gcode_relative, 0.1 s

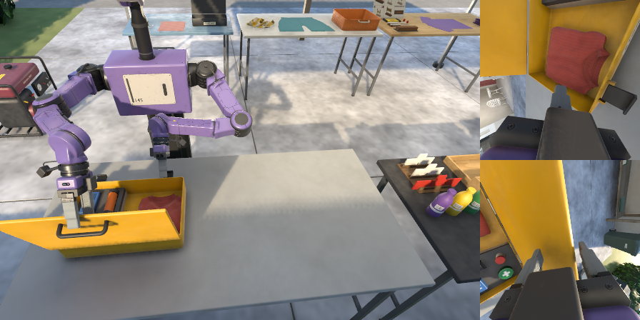R 751 -117 369, 57 -1 -82, 82 -2 57, 72. L 426 41 173, 67 -1 -74, -74 1 -67, 0. Base. Camera 1203 246 999, -71 11 -70, 12 99 3

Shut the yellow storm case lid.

T1 G91 G1 X0.1 Y0.6 Z1.8 A0.0 B0.0 C0.0 S60.0
T2 G91 G1 X0.0 Y0.0 Z0.0 A0.0 B0.0 C0.0 S0.1
